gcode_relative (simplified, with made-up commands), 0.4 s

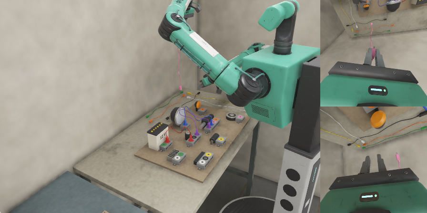R 587 -93 1030, 76 -6 -64, 8 100 0, 22. L 634 28 1409, 25 -2 -97, 9 100 0, 11. Base. Camera -471 1164 1740, 68 -58 -46, -67 -74 -6

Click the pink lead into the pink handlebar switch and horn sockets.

T1 G91 G1 X0.0 Y0.0 Z0.0 A0.0 B0.0 C0.0 S22.4
T2 G91 G1 X0.0 Y0.0 Z0.0 A0.0 B0.0 C0.0 S0.0
